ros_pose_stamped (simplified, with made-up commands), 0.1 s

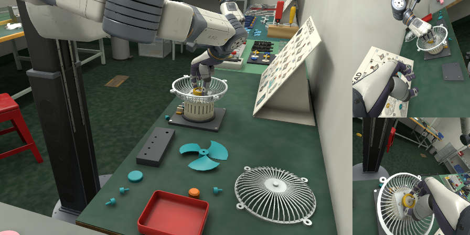R 431 2 100, -1 -1 -100, -71 70 0, 21, tips 16 22 124, 16 71 125, 7 45 63, -10 43 56, -22 42 50. L 461 259 191, 0 0 -100, -50 87 0, 24, tips 15 -27 124, 24 -66 126, 7 -67 125, -10 -41 66, -21 -39 60. Base. Camera 628 -820 459, -28 83 -48, 95 32 0
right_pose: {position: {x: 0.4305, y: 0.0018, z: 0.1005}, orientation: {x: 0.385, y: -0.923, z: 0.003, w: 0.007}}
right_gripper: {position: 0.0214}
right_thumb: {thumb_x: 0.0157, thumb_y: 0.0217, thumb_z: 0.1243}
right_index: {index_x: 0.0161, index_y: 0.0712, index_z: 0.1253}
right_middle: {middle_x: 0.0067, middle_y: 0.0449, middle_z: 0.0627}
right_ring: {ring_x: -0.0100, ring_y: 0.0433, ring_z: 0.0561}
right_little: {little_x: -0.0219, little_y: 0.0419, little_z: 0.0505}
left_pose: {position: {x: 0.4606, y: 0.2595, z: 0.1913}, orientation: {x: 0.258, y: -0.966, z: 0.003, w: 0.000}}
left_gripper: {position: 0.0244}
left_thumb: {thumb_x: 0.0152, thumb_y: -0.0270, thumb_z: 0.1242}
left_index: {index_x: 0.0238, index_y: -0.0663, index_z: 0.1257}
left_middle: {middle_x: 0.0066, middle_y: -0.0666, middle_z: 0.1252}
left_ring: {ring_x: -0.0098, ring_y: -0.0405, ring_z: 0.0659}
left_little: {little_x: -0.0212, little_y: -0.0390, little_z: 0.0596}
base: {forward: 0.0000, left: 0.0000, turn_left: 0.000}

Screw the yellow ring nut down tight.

right_pose: {position: {x: 0.4298, y: 0.0016, z: 0.0970}, orientation: {x: 0.380, y: -0.925, z: 0.004, w: 0.000}}
right_gripper: {position: 0.0060}
right_thumb: {thumb_x: 0.0178, thumb_y: 0.0464, thumb_z: 0.1177}
right_index: {index_x: 0.0189, index_y: 0.0455, index_z: 0.1172}
right_middle: {middle_x: 0.0068, middle_y: 0.0450, middle_z: 0.0627}
right_ring: {ring_x: -0.0101, ring_y: 0.0435, ring_z: 0.0560}
right_little: {little_x: -0.0216, little_y: 0.0419, little_z: 0.0504}
left_pose: {position: {x: 0.4607, y: 0.2596, z: 0.1912}, orientation: {x: 0.258, y: -0.966, z: 0.003, w: 0.000}}
left_gripper: {position: 0.0246}
left_thumb: {thumb_x: 0.0152, thumb_y: -0.0274, thumb_z: 0.1242}
left_index: {index_x: 0.0238, index_y: -0.0662, index_z: 0.1252}
left_middle: {middle_x: 0.0065, middle_y: -0.0667, middle_z: 0.1251}
left_ring: {ring_x: -0.0099, ring_y: -0.0406, ring_z: 0.0654}
left_little: {little_x: -0.0210, little_y: -0.0389, little_z: 0.0596}
base: {forward: 0.0000, left: -0.0002, turn_left: -0.001}
